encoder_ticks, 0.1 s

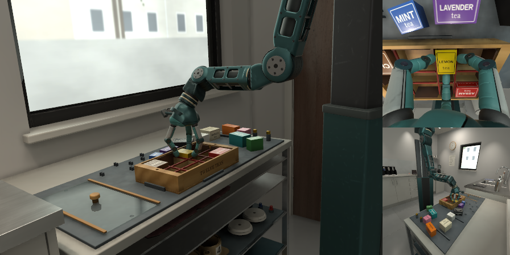R joints -28 8 82 35 -68 116, 392 229 59, 2 0 -100, -10 -100 -1, 49, tips 0 -34 152, 29 17 152, -27 16 152. Torso joints 827. Base. Camera -572 655 381, 88 -41 -22, -43 -90 -6
1734,2134,2979,2448,1273,3364,49,0,-34,152,29,17,152,-27,16,152,827,0,0,2048

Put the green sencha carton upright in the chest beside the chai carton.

1734,2132,3001,2444,1256,3377,52,0,-34,152,30,18,152,-30,17,152,827,0,0,2048
